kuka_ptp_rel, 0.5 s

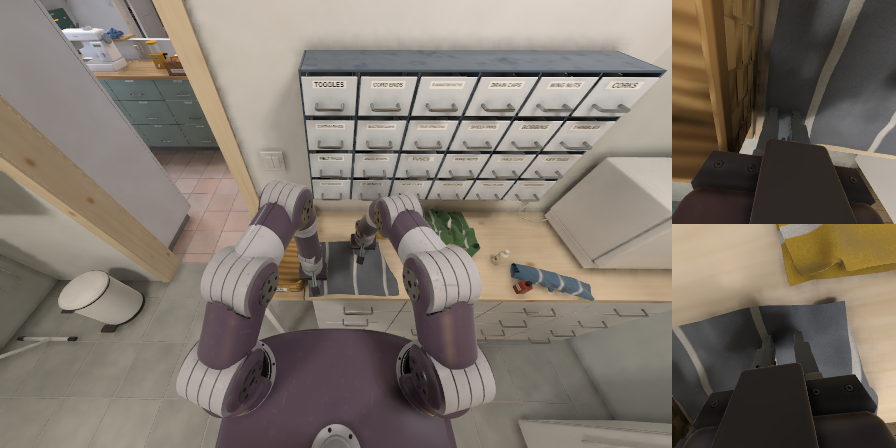R joints -12 46 42 65 -11 15 23, 521 -105 16, 20 -1 -98, -2 -100 0, 29. L joints -19 47 26 102 -1 4 19, 377 80 14, 0 0 -100, -1 -100 0, 18. Torso joints 812. Base. Head 0 52. Camera 17 0 831, 62 0 -78, 0 -100 0

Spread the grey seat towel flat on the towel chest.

R: PTP_REL {A1 -0.38, A2 0.07, A3 -0.09, A4 -0.04, A5 0.37, A6 0.06, A7 0.09}
R: GRIP(18.7)
